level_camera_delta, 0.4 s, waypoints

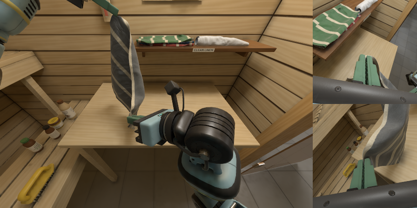R -71 241 200, -78 40 48, 61 35 71, 2. L -134 1 444, 79 54 28, 33 0 -94, 2. Base. Head 0 42. Camera 1261, 0 67 74, 100 0 0

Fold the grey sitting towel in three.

R484461483477497491499 L491522529501493499502 B500500500 E499500
